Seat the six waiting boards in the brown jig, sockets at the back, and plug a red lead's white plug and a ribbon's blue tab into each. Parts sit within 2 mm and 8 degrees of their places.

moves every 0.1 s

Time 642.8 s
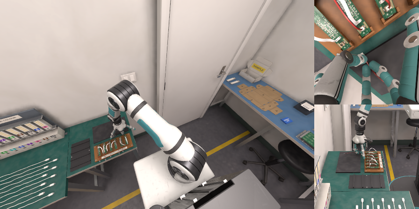C550 R424725360499600503459497591009t500488644i601468639m508511645r492510645l399467639e469577325

R500494501l503501501
R501493501l501500500
R501494500l501500501
R500494500l501500501
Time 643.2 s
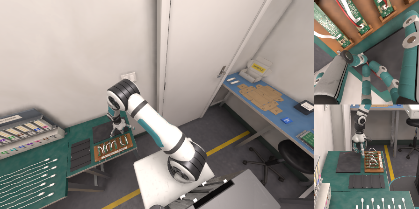C550 R424723361499600503459497591009t500488644i598468641m508511645r492510645l401468640e470576325

R501496500
Rl500500499
Rl500500499
Rl501500500
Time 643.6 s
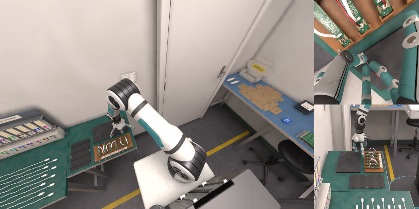C550 R423722361499600503459497591009t500488644i598468641m508511645r492510645l402468640e470575325

Rt500501499m499499499r501499499
R501498500t500503498i496501502m498497498r502497498l503501502
R501497500i495502503r503497498l504502503
R501496500i494502503l505502503
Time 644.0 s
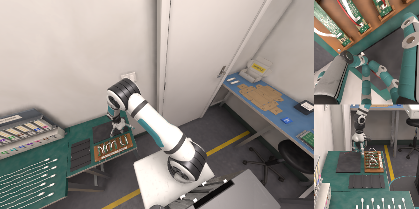C550 R423722361499600503459497591005t500491643i594470643m508509644r493508644l405469642e470575325

R501497499i495501503l505502503
R501497499t500501500i496501502l504501502
R501497499
R501497500l502501501
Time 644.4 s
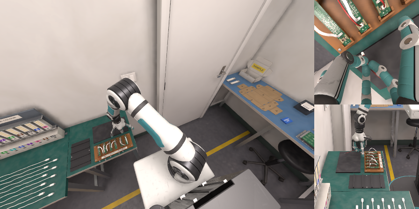C550 R423721361499600503459497591004t500491643i590471645m508508644r494507643l410471645e470574324

hold
hold
hold
Rt500501499m497498499r502499499
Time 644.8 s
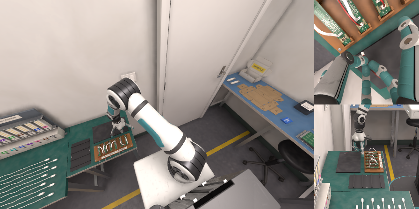C550 R423721361499600503459497591004t500491643i590471645m508508644r494507643l410471645e470574324

Rt500502499
hold
Rr502499499
hold
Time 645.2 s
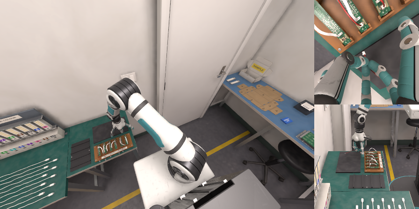C550 R423721361499600503459497591002t500493642i590471645m507507644r493507643l410471645e470574324

Rr503499499
hold
hold
hold
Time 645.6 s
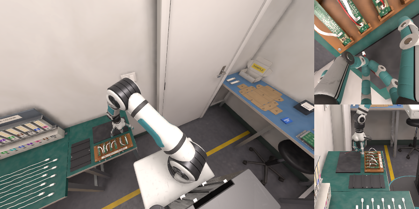C550 R423721361499600503459497591001t500493642i590471645m507507644r494506643l410471645e470574324

hold
hold
Rt500501500r503499499
Rm497498499r503498499
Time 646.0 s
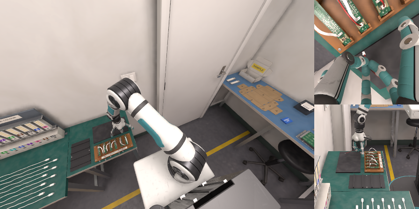C550 R423721361499600503459497591001t500493642i590471645m507507644r494506643l410471645e470574324

Rt500502499m497498498
Rr503498498
Rt500502499m496498498
hold
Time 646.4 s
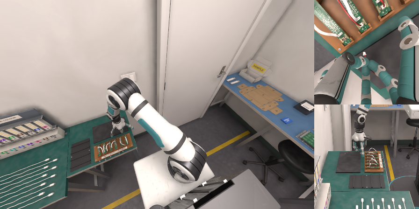C550 R423721361499600503459497591000t500494642i590471645m506506643r494505643l410471645e470574324

hold
hold
R501492499
R501484499
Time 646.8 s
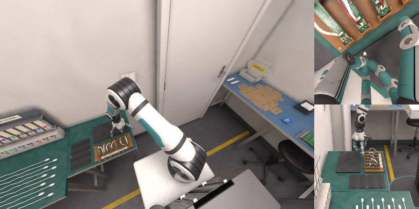C550 R423719361499600503459497591000t500494642i590471645m506506643r494505643l410471645e471573324

R501474499
R502467499500497500500
R503468498499482499500
R505474496499466499500
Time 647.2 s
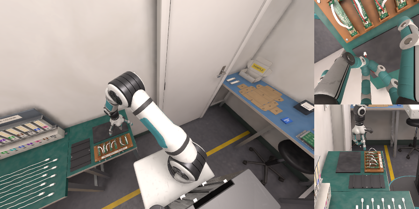C550 R424707361499600502449498586000t500494642i590471645m506506643r494505643l410471645e475565321

R505483495499457499500
R505490494499453499500
R504494494500451500500
R504496494500450501500
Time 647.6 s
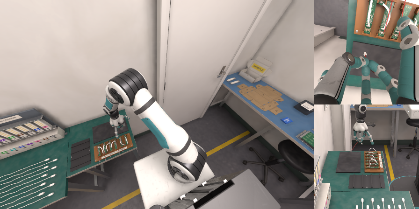C550 R425702359499600500405499532000t500494642i590471645m506506643r494505643l410471645e478561319

R504497493500452501500
R504498494499454502500
R503499494498456503500
R504499494498458503500
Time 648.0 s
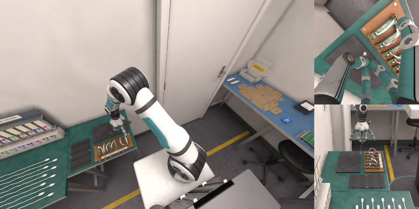C550 R426702356496600497411495455000t500494642i590471645m506506643r494505643l410471645e479559318

R503499494497459504500
R502499494495460504500
R501500494494460503500
R501501493493458503500
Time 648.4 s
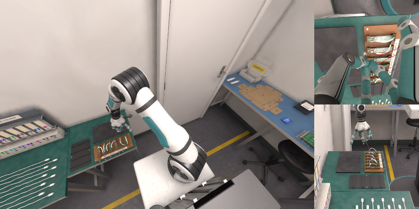C550 R426702353496599486454486412000t500494642i590471645m506506643r494505643l410471645e479560320

R500501493492455502500
R500503493491456501500
R500505492492460500500
R501506493494469499500
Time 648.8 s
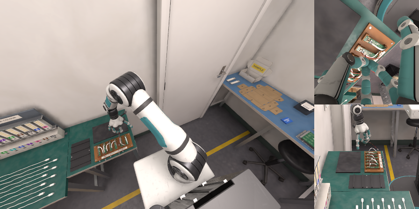C550 R426704349508596474514473405000t500494642i590471645m506506643r494505643l410471645e475566323

R501507495496478499500
R502512497497487499500
R503518497499495499500
R503522497500499500500
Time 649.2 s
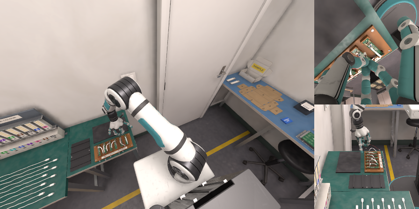C550 R427711348514595473530470409000t500494642i590471645m506506643r494505643l410471645e471572324

R503522497
R502514499
R502504500
hold
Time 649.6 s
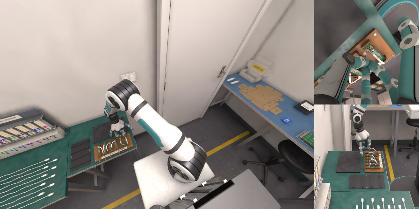C550 R428716347514595473530470409000t500494642i590471645m506506643r494505643l410471645e469576325

hold
hold
hold
R501499499
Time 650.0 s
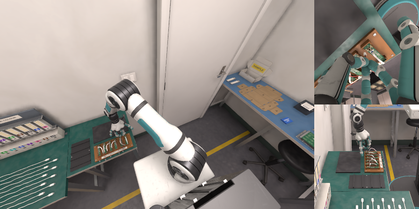C550 R428716347514595473530470409000t500494642i590471645m506506643r494505643l410471645e470576325

hold
hold
hold
hold
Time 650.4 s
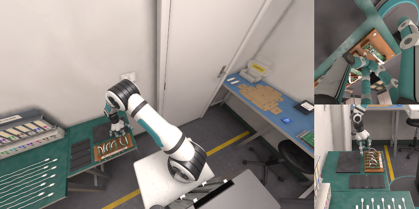C550 R428716347514595473530470409000t500494642i590471645m506506643r494505643l410471645e469576325

hold
R503500499503499501500
R506500498505498501500
R507500497505498501500
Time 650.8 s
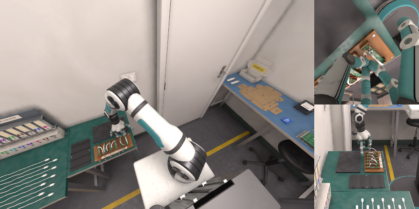C550 R429716347514597478531475409000t500494642i590471645m506506643r494505643l410471645e470575324

R507501498505498502500
R507501498506498502500
R507500497506499501500
R505501497
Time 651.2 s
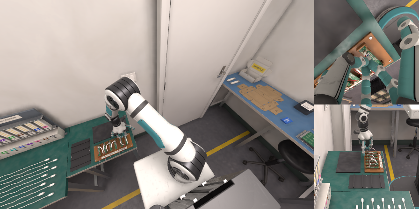C550 R431717346512598486534483408000t500494642i590471645m506506643r494505643l410471645e470571322

R502501498
R501501498
R501500497
R501500497
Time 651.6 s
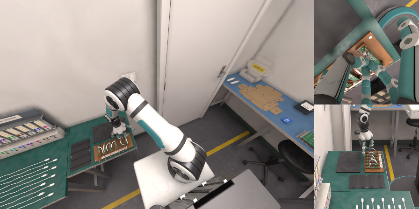C550 R431718345512598486534483408000t500494642i590471645m506506643r494505643l410471645e470571321

hold
R500499499
R500499499
R500499499
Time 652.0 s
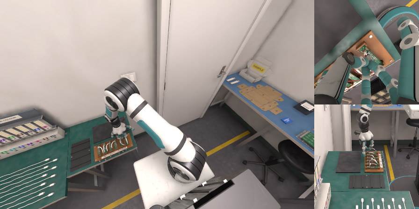C550 R431718345512598486534483407000t500494642i590471645m506506643r494505643l410471645e470571321

hold
hold
hold
R501499500498499499500
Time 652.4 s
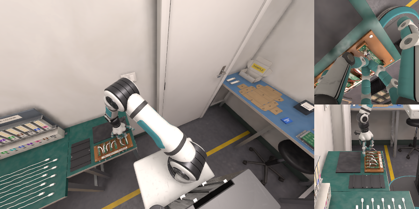C550 R431718345512598486534482408000t500494642i590471645m506506643r494505643l410471645e470572321

R500499501496499498500
R500500502496499498500
R501500501496499498500
R500499501496499498500
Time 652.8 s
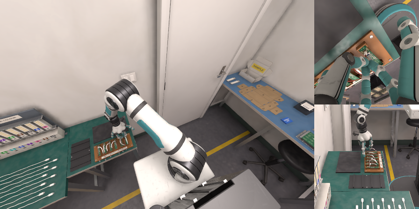C550 R430718346516597480535475410000t500494642i590471645m506506643r494505643l410471645e469574323

R500499501495499498500
R500499501495498498500
R500499501496499497500
R500499501496499497500
